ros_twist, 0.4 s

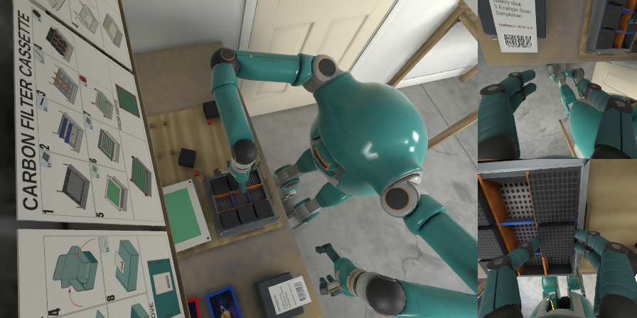R 456 -61 61, -1 0 -100, -14 -99 0, 51, tips 0 -35 146, 12 33 147, -12 33 147. L 367 297 186, -1 -33 -94, -14 -93 33, 67, tips 0 43 145, 12 -42 147, -12 -42 147. Base. Camera 691 205 1004, -27 -32 -91, -90 42 11

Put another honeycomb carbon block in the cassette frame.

right_twist: {linear: {x: 0.000, y: 0.000, z: 0.000}, angular: {x: 0.00, y: 0.00, z: 0.00}}
right_gripper: {position: 0.069}
right_thumb: {thumb_x: 0.000, thumb_y: -0.020, thumb_z: 0.001}
right_index: {index_x: 0.000, index_y: 0.022, index_z: 0.000}
right_middle: {middle_x: 0.000, middle_y: 0.022, middle_z: 0.000}
left_twist: {linear: {x: 0.000, y: 0.000, z: 0.000}, angular: {x: 0.00, y: 0.00, z: 0.00}}
left_gripper: {position: 0.067}
left_thumb: {thumb_x: 0.000, thumb_y: 0.000, thumb_z: 0.000}
left_index: {index_x: 0.000, index_y: 0.000, index_z: 0.000}
left_middle: {middle_x: 0.000, middle_y: 0.000, middle_z: 0.000}
cmd_vel: {linear: {x: 0.000, y: 0.000}, angular: {z: 0.000}}
